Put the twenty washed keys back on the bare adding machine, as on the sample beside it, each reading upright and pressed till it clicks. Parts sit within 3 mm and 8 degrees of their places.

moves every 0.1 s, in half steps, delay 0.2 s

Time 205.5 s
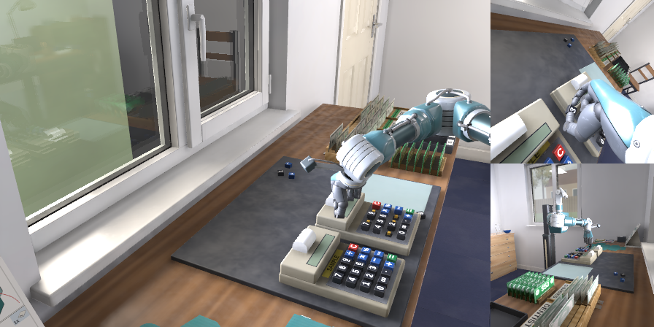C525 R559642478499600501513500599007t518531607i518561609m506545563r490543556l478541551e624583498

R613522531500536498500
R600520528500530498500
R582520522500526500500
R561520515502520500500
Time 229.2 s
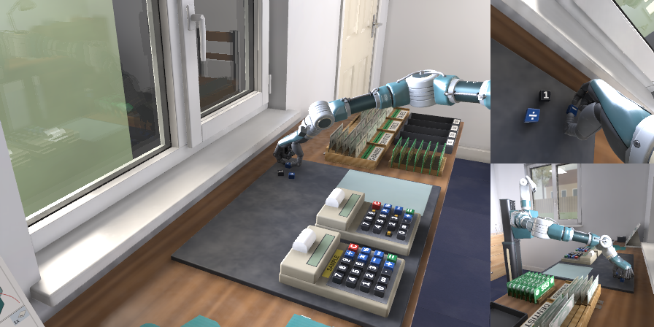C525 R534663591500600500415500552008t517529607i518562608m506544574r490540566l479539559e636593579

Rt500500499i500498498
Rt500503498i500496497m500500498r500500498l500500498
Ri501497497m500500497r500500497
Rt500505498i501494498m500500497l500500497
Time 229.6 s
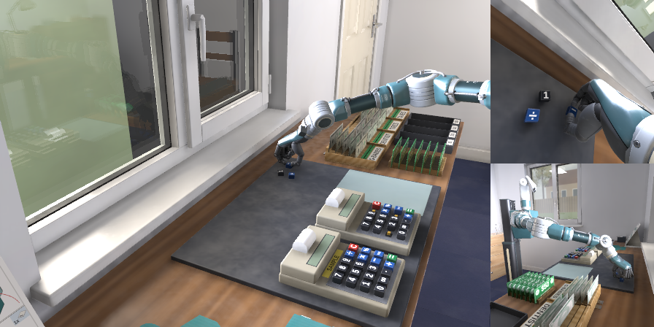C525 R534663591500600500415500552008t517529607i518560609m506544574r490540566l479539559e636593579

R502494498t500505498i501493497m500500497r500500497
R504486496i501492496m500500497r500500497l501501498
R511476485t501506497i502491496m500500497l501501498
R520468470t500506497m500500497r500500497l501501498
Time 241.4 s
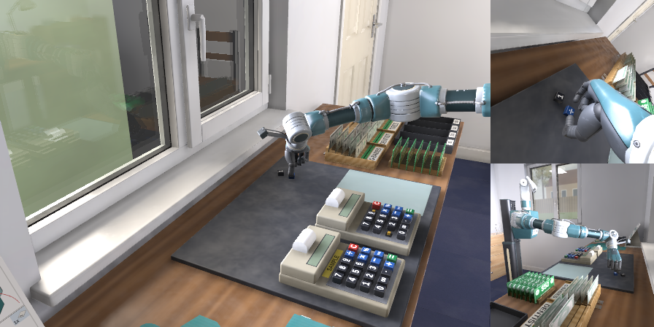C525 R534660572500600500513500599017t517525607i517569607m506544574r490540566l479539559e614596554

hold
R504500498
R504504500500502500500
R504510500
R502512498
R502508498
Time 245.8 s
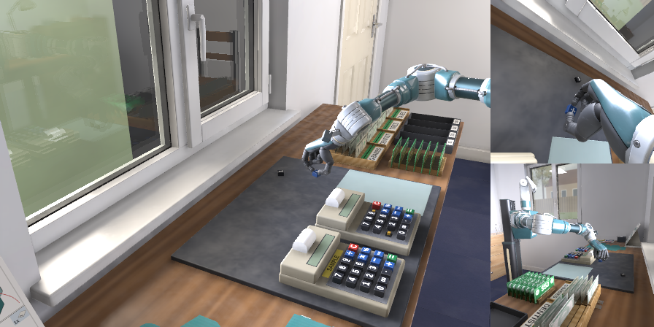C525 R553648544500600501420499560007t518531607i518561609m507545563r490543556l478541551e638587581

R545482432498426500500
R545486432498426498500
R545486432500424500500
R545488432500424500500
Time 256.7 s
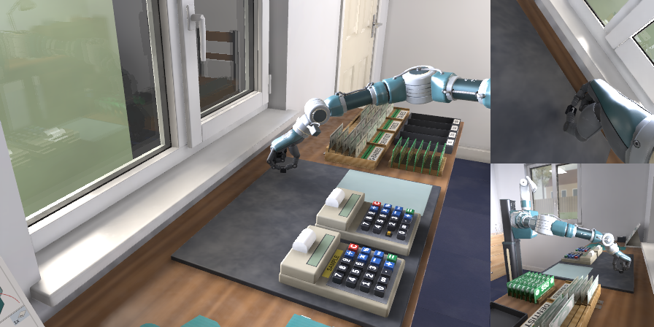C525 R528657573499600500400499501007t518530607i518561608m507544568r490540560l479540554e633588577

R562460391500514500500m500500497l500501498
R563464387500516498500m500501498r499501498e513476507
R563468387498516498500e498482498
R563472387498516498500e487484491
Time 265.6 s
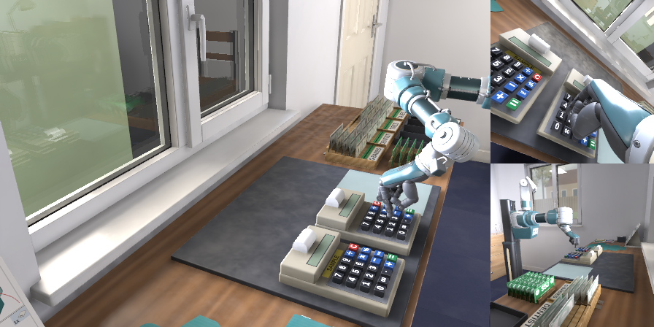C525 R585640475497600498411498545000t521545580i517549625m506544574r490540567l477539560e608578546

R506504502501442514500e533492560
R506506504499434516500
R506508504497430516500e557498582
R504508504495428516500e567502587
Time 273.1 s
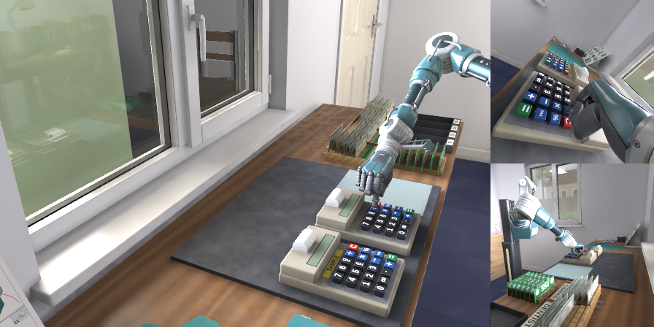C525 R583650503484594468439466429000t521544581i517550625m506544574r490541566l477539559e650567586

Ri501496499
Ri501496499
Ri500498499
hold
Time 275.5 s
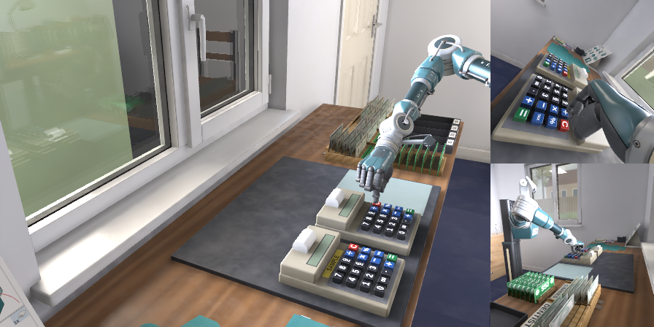C525 R583646503485594469438467428000t521544581i517548624m506544574r490541566l477539559e653570588

R497422492535502483500e488394453
R496420494537502483500e492398446
R498438496529502486500e494422452
R500462496517502491500
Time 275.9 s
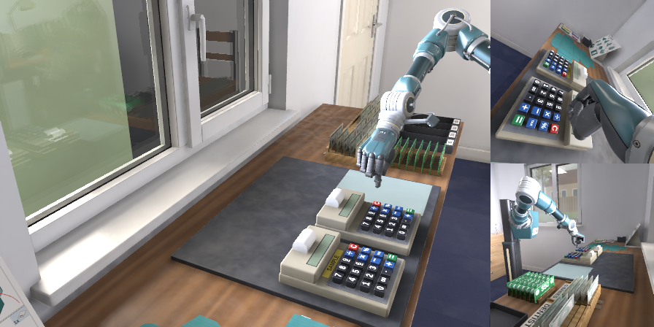C525 R583633503495599489436488424000t521544581i517548624m506544574r490541566l477539559e650550580

hold
hold
R502500498
hold
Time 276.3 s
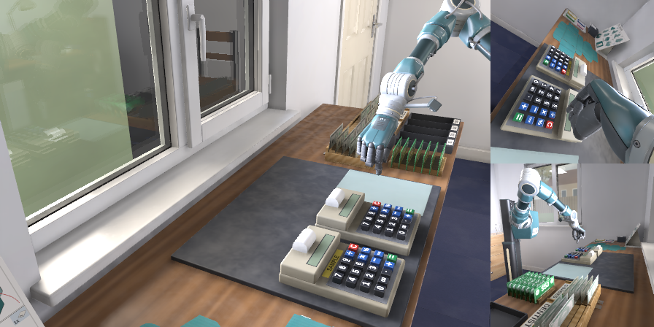C525 R583626503500600500435500424000t521544581i517548624m506544574r490541566l477539559e649538572

hold
Ri500498500
Rt500500507i499507502m500500504r500499501
Rt498492529i499526505m499505523r499498513l501498506
Rt496468542i501542503m498528543r498507537l501500526
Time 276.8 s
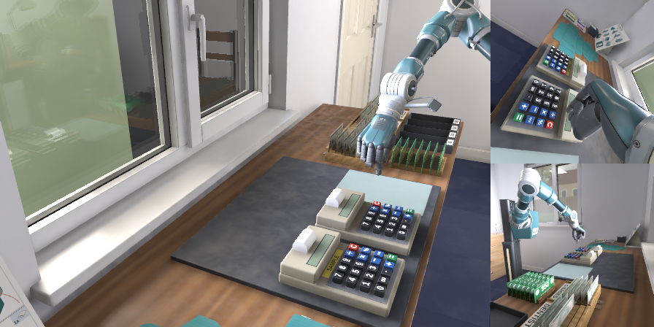C525 R583626503500600500435500424000t521544582i517549625m506544575r490540566l477539559e649538572

Rt495449533i501545498m498551543r497544553l497525546
Rt497455515i504531496m499550526r498561541l492559538
Rt498472501i504520496m500536508r499551517l493559516
Rt499489498i503511497m500518500l498539495
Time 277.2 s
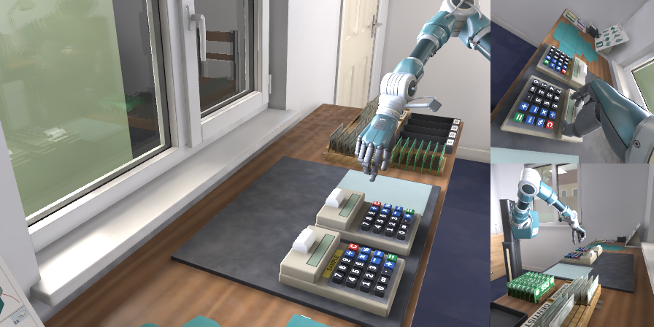C525 R583626503500600500435500424064t516506625i517591628m504580623r487562617l475549600e649538572

Rr500513498l501515494
Rl501507497
hold
Rr500502499l500501499
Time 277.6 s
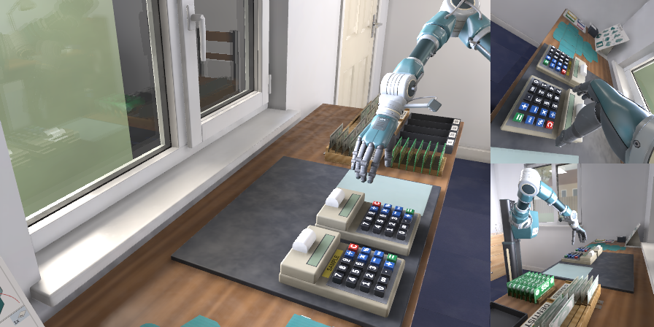C525 R583626503500600500435500424096t515488623i521606624m504606625r487604623l472603603e649538572

hold
hold
hold
hold
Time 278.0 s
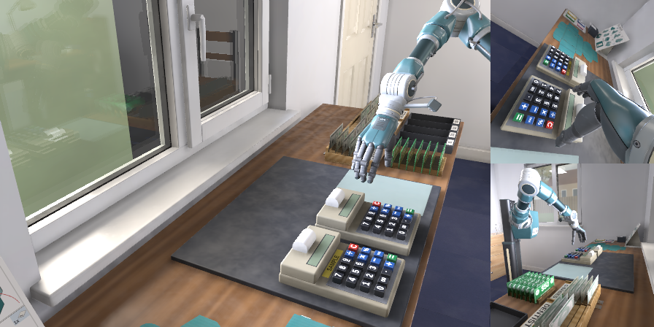C525 R583626503500600500435500424096t515488623i521606624m504607625r487607622l472602604e649538572

hold
hold
hold
hold
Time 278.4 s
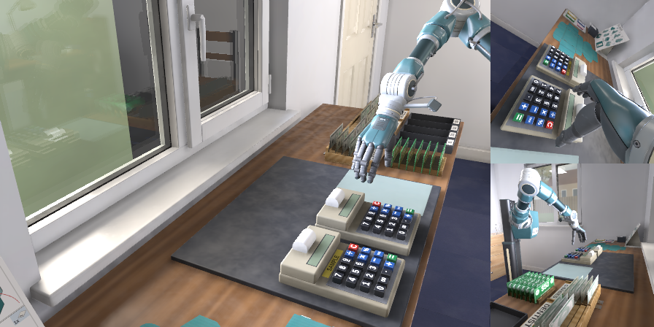C525 R583626503500600500435500424096t515488623i521606624m504607625r487607621l472601604e649538572

hold
hold
hold
hold
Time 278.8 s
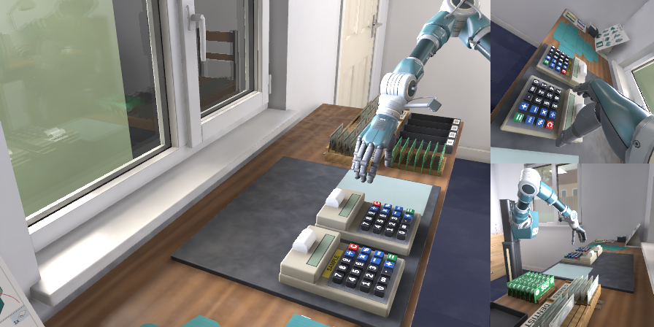C525 R583626503500600500435500424096t515488623i521606624m504607625r487607621l472601604e649538572

done
